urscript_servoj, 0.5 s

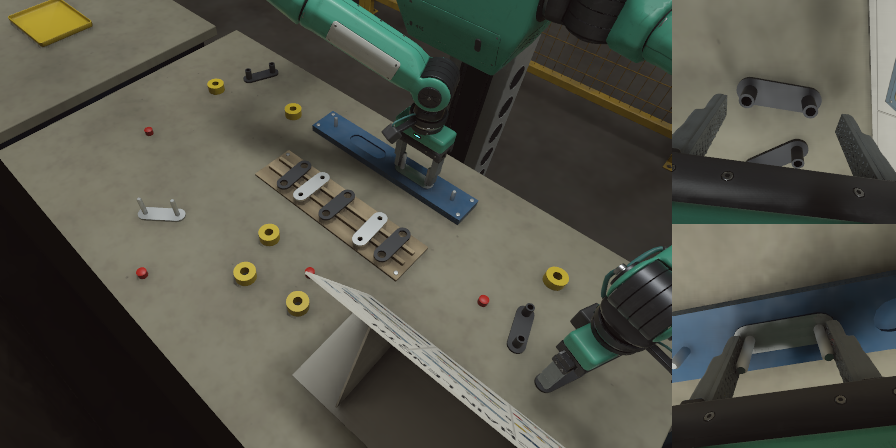R joints 98 -3 -110 110 -89 69 -69, 368 117 36, 1 -1 -100, 0 -100 1, 72. L joints 95 75 -105 93 -89 80 -96, 546 545 61, 0 0 -100, 92 -40 0, 97. Torso joints 623. Base. Camera 987 446 742, -45 -40 -80, -68 73 2
servoj([1.7167, -0.0470, -1.9195, 1.9174, -1.5609, 1.1957, -1.2024]) # right
rq_move(87) # right
servoj([1.6506, 1.3164, -1.8254, 1.6210, -1.5577, 1.3934, -1.6809]) # left
rq_move(30) # left
set_torso([0.623])
set_base([0.000, 0.000, 0.0000])

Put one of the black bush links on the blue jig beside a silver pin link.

servoj([1.7168, -0.0473, -1.9185, 1.9172, -1.5589, 1.1971, -1.2030]) # right
rq_move(55) # right
